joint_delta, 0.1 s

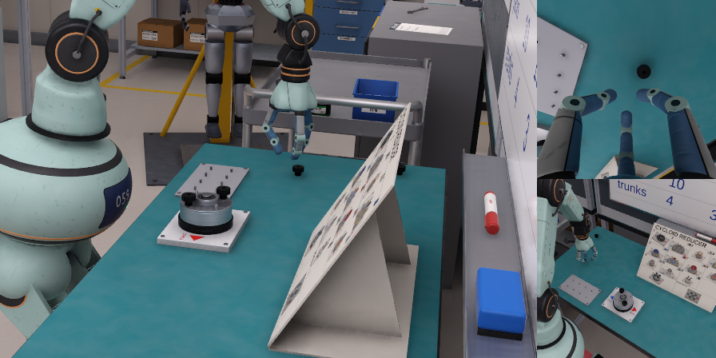R joints -21 21 119 -7 33 28, 374 152 72, 0 -1 -100, 100 -3 0, 33, tips 0 -25 147, 21 12 147, -21 12 147. Torso joints 262. Base. Camera 662 -1606 656, -17 92 -34, 98 20 5

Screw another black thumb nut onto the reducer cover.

R464541458502499323500t500499501i500500500m500500500 B500500500
